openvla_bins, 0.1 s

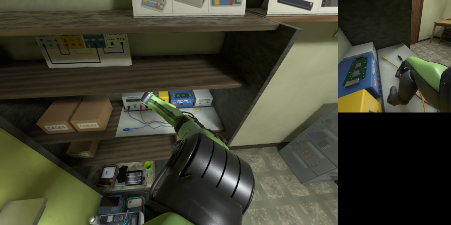R 25 -21 867, 21 13 97, 88 42 -25, 18, tips 17 24 107, 17 70 108, 6 44 74, -10 40 66. Base. Head -63 45. Camera 1590, 0 -71 -71

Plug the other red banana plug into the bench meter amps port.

128 130 128 127 129 129 47 128 128 128 128 128 128 128 128 128 128 128 128 128 128 128 128 128
